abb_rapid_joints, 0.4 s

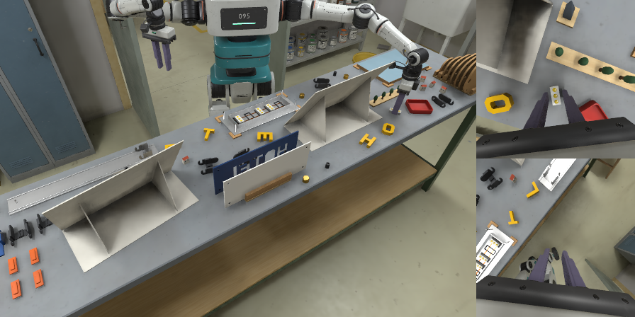R joints 131 77 -103 120 -68 108 77, 330 -350 241, 0 0 -100, -52 -85 0, 32. L joints 97 69 -122 44 -70 75 27, 426 678 22, 0 0 -100, -82 57 0, 36. Torso joints 380. Base. Camera 1579 -142 940, -70 5 -71, 8 100 -1
T_ROB_R: MoveAbsJ [130.7,77.2,-102.9,120.4,-68.2,108.3,77.2], vmax, fine, tool0;
T_ROB_R: g_MoveTo 31.9;
T_ROB_L: MoveAbsJ [97.5,68.6,-121.9,43.8,-69.6,75.2,27.2], vmax, fine, tool0;
T_ROB_L: g_MoveTo 35.9;
Set_torso [380.1];
Set_base [0.0,0.0,0.0];

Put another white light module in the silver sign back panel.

T_ROB_L: MoveAbsJ [97.2,68.7,-121.9,43.8,-69.5,74.9,27.0], vmax, fine, tool0;
T_ROB_L: g_MoveTo 0.0;
Set_base [0.1,-0.1,0.0];
